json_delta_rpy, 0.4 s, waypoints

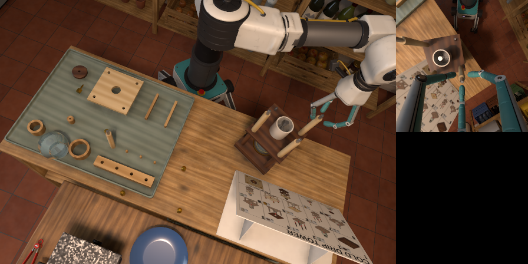R 626 -64 306, 0 4 -100, 45 89 4, 34, tips 0 -24 200, 21 12 199, -20 12 199. Base. Camera 709 -683 1037, -27 31 -91, 50 85 15

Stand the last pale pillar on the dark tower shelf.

{"arm": {"position": {"x": -16.2, "y": -33.2, "z": 67.8}, "rotation": {"roll": -0.1, "pitch": 0.1, "yaw": 0.0}, "thumb": {"thumb_x": 0.0, "thumb_y": -0.2, "thumb_z": 0.1}, "index": {"index_x": 0.2, "index_y": 0.0, "index_z": -0.1}, "middle": {"middle_x": -0.3, "middle_y": 0.3, "middle_z": -0.2}}}
